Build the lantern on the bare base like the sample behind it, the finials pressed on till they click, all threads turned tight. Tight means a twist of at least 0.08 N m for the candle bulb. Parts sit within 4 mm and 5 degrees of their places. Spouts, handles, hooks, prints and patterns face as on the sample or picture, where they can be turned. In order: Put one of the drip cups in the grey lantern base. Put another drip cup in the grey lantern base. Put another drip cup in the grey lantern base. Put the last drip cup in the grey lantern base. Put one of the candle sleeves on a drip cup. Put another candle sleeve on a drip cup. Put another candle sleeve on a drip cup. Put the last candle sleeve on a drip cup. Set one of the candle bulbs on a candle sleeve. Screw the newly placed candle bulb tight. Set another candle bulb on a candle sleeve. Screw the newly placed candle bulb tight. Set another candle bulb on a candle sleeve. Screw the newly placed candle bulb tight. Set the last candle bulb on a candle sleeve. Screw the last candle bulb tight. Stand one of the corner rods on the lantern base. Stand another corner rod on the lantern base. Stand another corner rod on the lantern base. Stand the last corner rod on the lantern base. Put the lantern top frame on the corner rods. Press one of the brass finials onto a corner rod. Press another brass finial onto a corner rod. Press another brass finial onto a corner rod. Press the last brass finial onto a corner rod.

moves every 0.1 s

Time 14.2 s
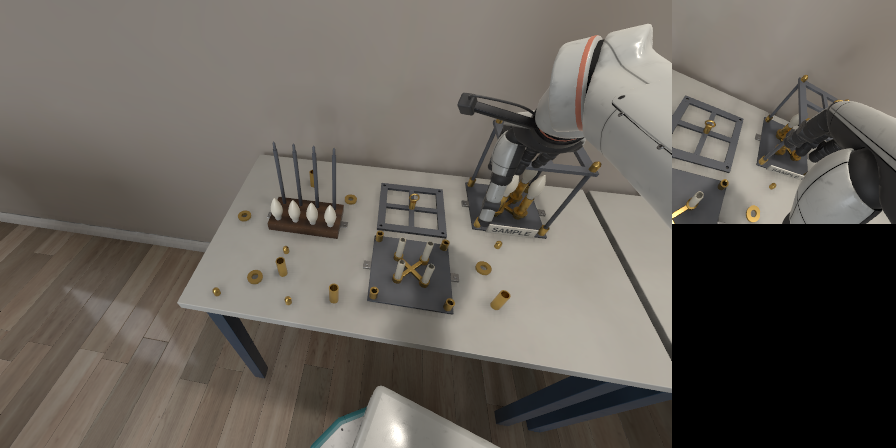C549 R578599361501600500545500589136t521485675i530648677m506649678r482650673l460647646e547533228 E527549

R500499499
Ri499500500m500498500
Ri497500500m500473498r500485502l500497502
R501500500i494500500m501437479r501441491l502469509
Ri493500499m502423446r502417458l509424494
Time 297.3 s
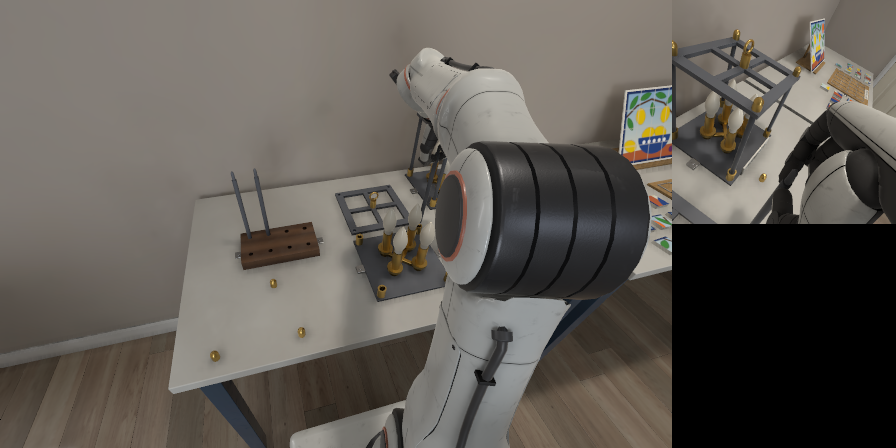C542 R569606426496598521592495539000t524551654i526578656m509564589r486561579l469559572e535535293 E486543

R498501493
R499501496
R500501498
R500501499
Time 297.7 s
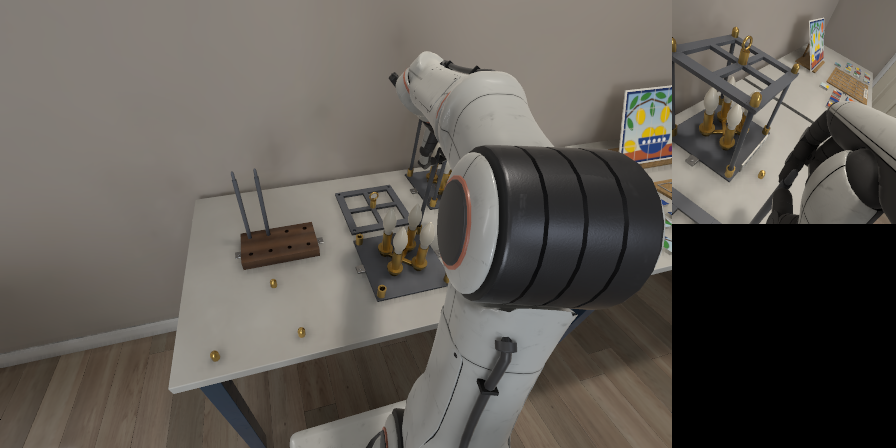C542 R569607425496598521592495540000t524551654i526578656m509564589r486561579l469559572e535535291 E486543

R500503499
R500504499
R500507498
R499509498
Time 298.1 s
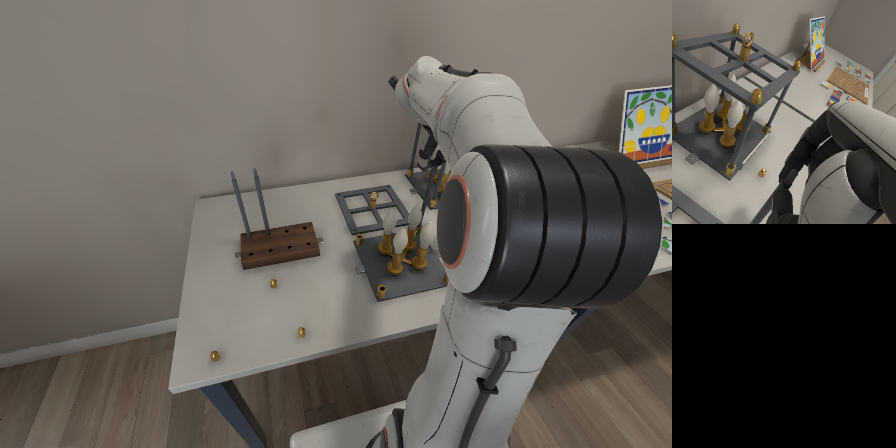C542 R569609425496598521592495540000t524551654i526578656m509564589r486561579l469559572e535535291 E486543

R498513498
R497515498
R498510498
hold
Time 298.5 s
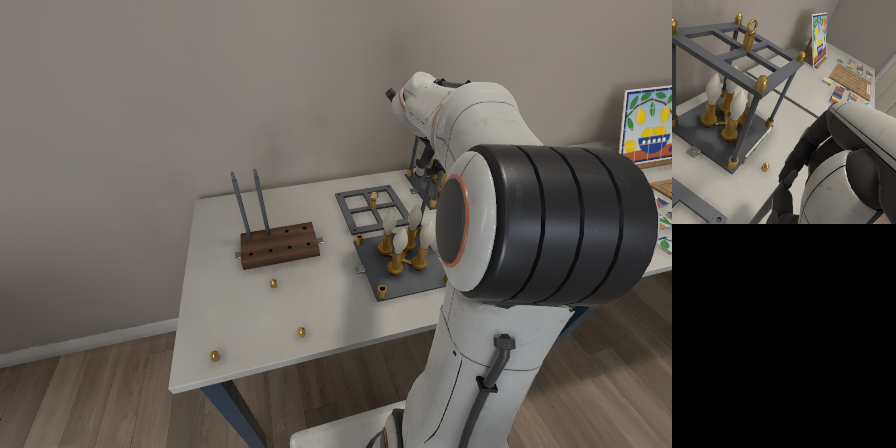C542 R568614424496598521592495540000t524551654i526578656m509564589r486561579l469559572e534535292 E486543

hold
hold
Rt502508497i501493497
Rt501503499i501498499
Rt500499500i500501500
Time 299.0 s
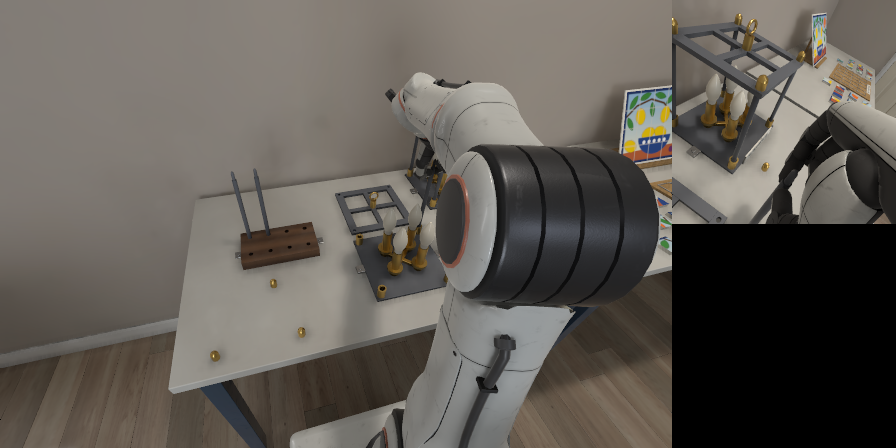C542 R568615424496598521592495540000t525550654i526579657m509564589r486561579l469559572e535535292 E486543

Rt500499500i500501500
Rt500498500i500501500
Rt500498500i500502500
Rt500494500i499507499m500499502r500499502l500499502
Rt500491500i498512500m500499508r500500505
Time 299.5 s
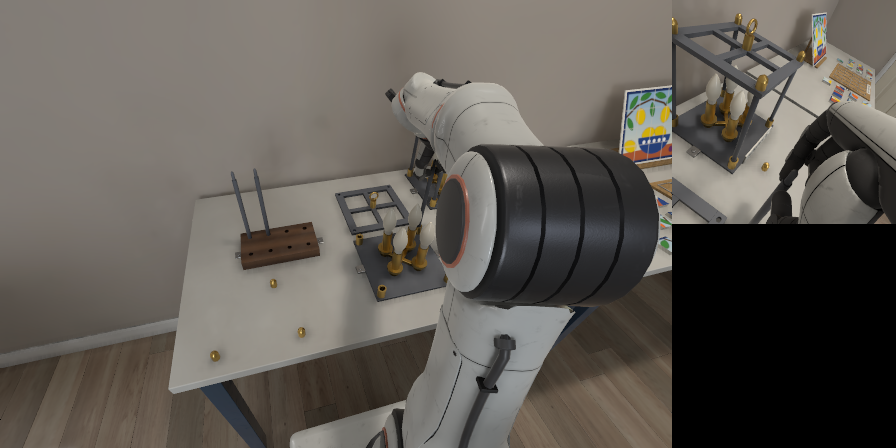C542 R568615424496598521592495540005t524547654i526582656m509564590r486561580l469559572e534535292 E486543

Rt500494500i499509500m500497510r500498505l501497507
Rt500498500m500498510r500497509l501498505
Rm500500508l501497505
Rt500501500r500501505l501498504
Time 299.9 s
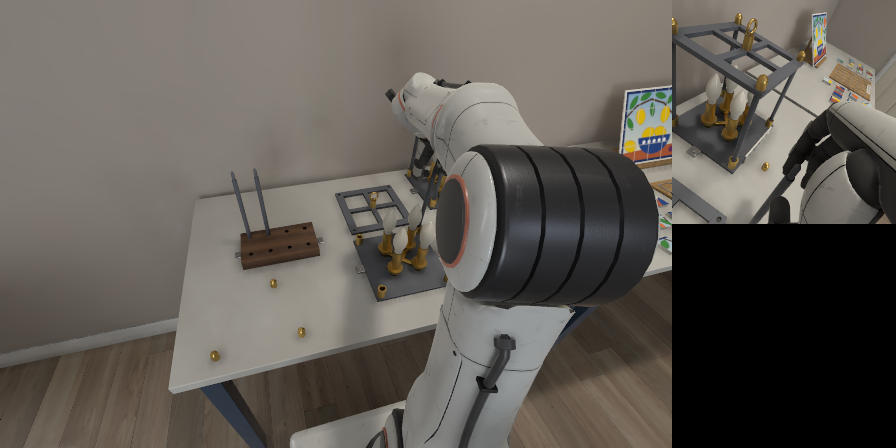C542 R568615424496598521592495540014t524541654i525591656m509561602r486557589l469556579e534535292 E486543

R500497499m500501503r500500503
R500486499r500500503l501500503
R500474499
R499468499m500500501
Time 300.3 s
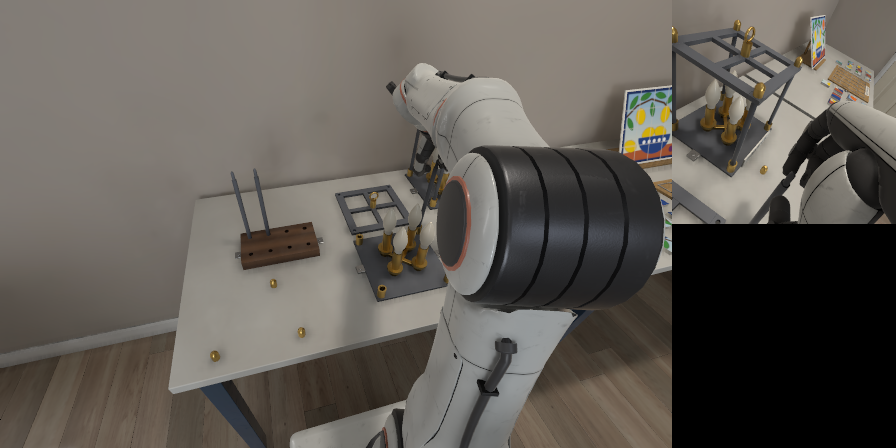C542 R568611424496598521592495540014t524542654i525592656m509562605r486558593l470554583e534535291 E486543

R495469499500499500500r500499501l500501501
R483475498500497500500l500501501
R470481497500494500500l500501501
R457485496500490500500
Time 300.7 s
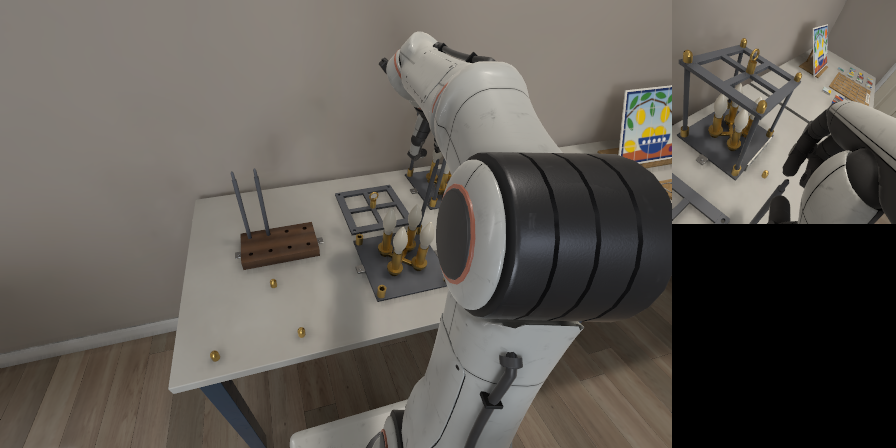C542 R560598424496598521590495544014t524542654i525592656m509562605r486557594l470555584e533534288 E486543

R447486495500487500500
R443487495500485500500
R443488495500483500500
R442489495500482501500
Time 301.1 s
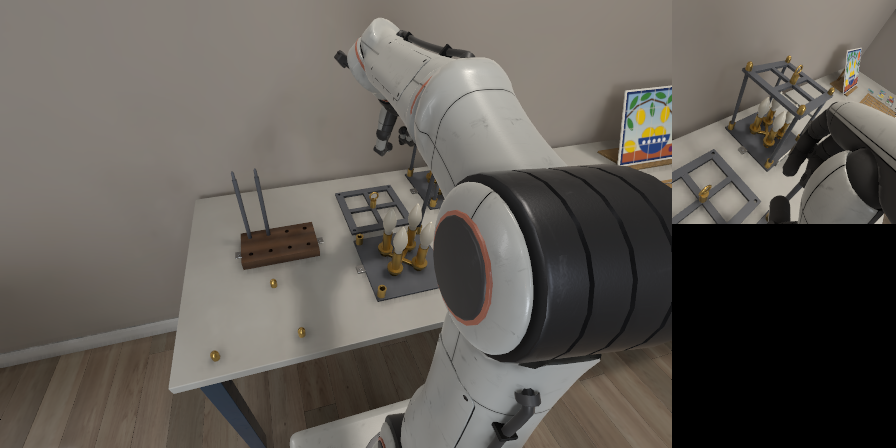C542 R537593422493598520578493562014t524542654i525592656m509562606r486557594l470555584e532534282 E486543

R441490495500482501500
R442496496500482501500
R442503496500482501500
R442508497500484502500
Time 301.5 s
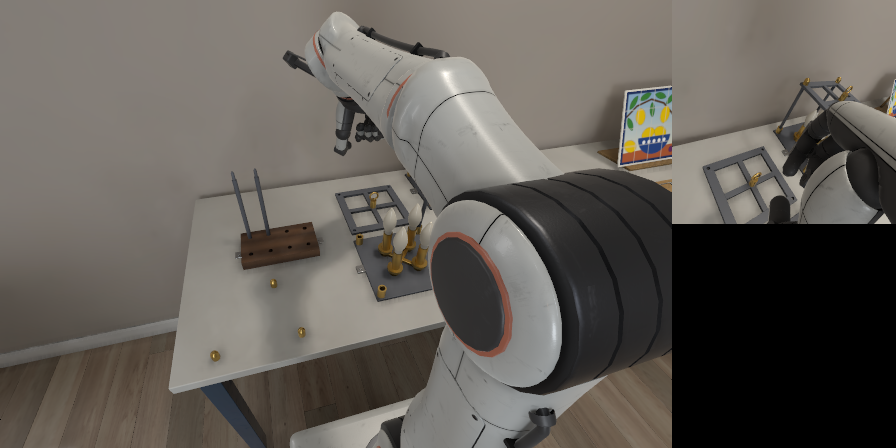C542 R511591420489598517559493580014t524542654i525592656m509562606r486557594l470555584e531533280 E486543

R443509497500486502500
R441509497500489501500
R441508497500493501500
R440508497
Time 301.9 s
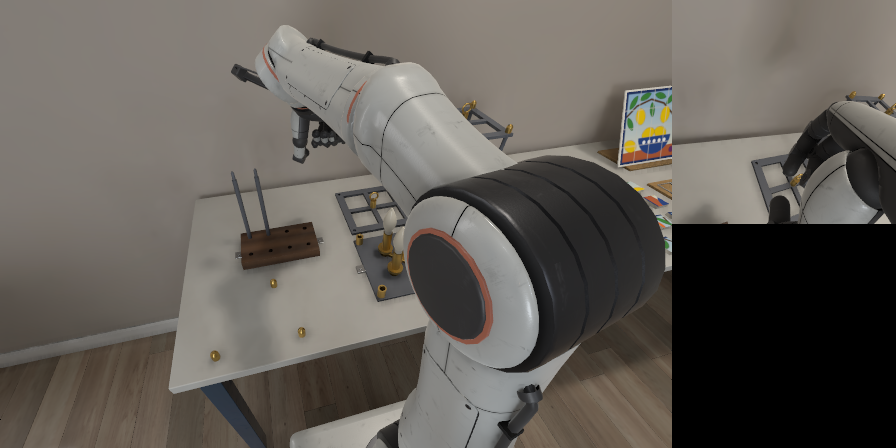C542 R485595419486598514546493589014t524542654i525592656m509562606r486557594l470555584e528534285 E486543

R442509497
R445509497
R449509498
R460509498
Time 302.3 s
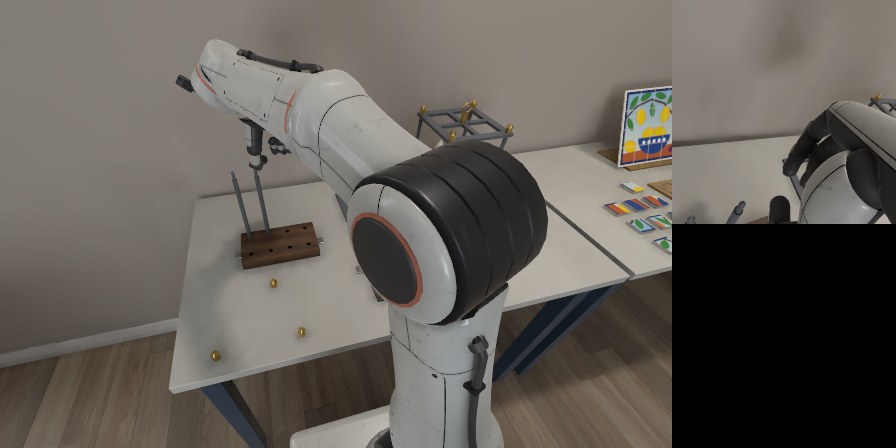C542 R463598418486598514545494589014t524542654i525592656m509562606r486557594l470555584e519536293 E486543

R472508498
R488504499
R498501499
hold
